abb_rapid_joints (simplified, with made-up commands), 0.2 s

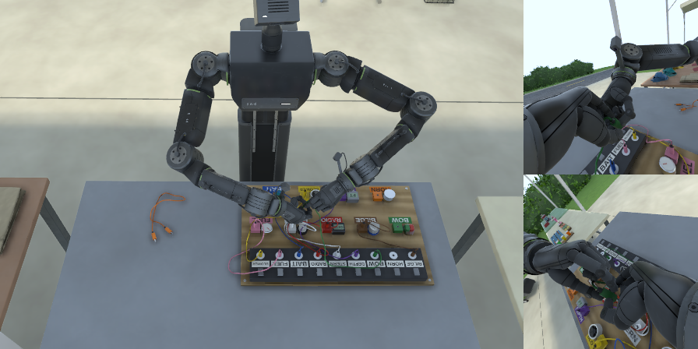R joints 61 18 -66 81 100 -63 47, 467 108 234, -72 56 -41, 69 54 -48, 2, tips 14 28 90, 15 48 91, 5 37 53, -9 36 47, -18 35 43. L joints 65 67 -81 117 106 -19 0, 473 112 250, -4 -63 -78, -78 50 -37, 11, tips 13 -23 105, 12 -57 105, 5 -36 62, -8 -34 56, -18 -33 50. Torso joints 812. Base. Camera 1261 -97 1436, -61 4 -79, 4 100 3
T_ROB_R: MoveAbsJ [61.1,17.7,-66.5,81.3,100.2,-62.8,46.6], v10, fine, tool0;
T_ROB_R: g_MoveTo 2.4;
T_ROB_R: Set_thumb [13.8,27.8,90.2];
T_ROB_R: Set_index [15.4,48.0,91.0];
T_ROB_R: Set_middle [5.1,37.4,52.8];
T_ROB_R: Set_ring [-8.7,35.7,46.7];
T_ROB_R: Set_little [-18.4,35.3,42.7];
T_ROB_L: MoveAbsJ [64.7,67.0,-80.5,117.5,105.8,-18.7,-0.1], v10, fine, tool0;
T_ROB_L: g_MoveTo 11.2;
T_ROB_L: Set_thumb [12.6,-22.8,104.5];
T_ROB_L: Set_index [12.4,-56.8,105.2];
T_ROB_L: Set_middle [5.3,-36.3,61.9];
T_ROB_L: Set_ring [-8.0,-33.9,55.6];
T_ROB_L: Set_little [-17.9,-32.8,50.2];
Set_torso [812.4];
Set_base [0.0,0.0,0.0];

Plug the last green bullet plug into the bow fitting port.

T_ROB_R: MoveAbsJ [61.1,17.6,-66.5,81.2,100.2,-62.8,46.6], v10, fine, tool0;
T_ROB_R: g_MoveTo 0.0;
T_ROB_R: Set_thumb [15.8,34.6,87.4];
T_ROB_R: Set_index [16.3,41.9,87.7];
T_ROB_R: Set_middle [5.1,37.4,52.7];
T_ROB_R: Set_ring [-8.8,36.0,46.4];
T_ROB_R: Set_little [-18.1,35.3,42.7];
T_ROB_L: MoveAbsJ [64.9,66.9,-80.9,117.7,105.0,-18.5,0.8], v10, fine, tool0;
T_ROB_L: g_MoveTo 6.1;
T_ROB_L: Set_thumb [12.6,-26.8,104.5];
T_ROB_L: Set_index [12.5,-51.8,105.2];
T_ROB_L: Set_middle [5.2,-36.6,62.5];
T_ROB_L: Set_ring [-8.0,-34.0,54.8];
T_ROB_L: Set_little [-17.7,-32.8,50.2];
Set_base [0.1,0.0,0.0];
